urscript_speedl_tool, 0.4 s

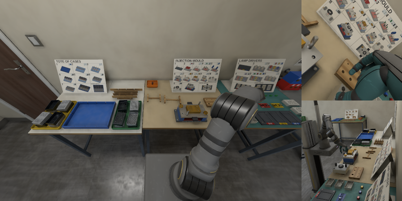R 467 518 435, 1 100 -1, 0 1 100, 26, tips 13 13 104, 13 66 106, 5 37 62. Base. Head 0 48. Camera 675, 0 74 67, 100 0 0

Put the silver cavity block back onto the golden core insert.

speedl(in_tool([-0.174, -0.010, 0.042, -0.02, 0.03, -0.01]), a=5)
rq_move(175)
set_thumb([-0.003, -0.016, 0.002])
set_index([-0.002, 0.016, 0.000])
set_middle([0.000, -0.002, 0.000])
set_base([0.000, 0.000, 0.000])
set_head([0.00, 0.00])
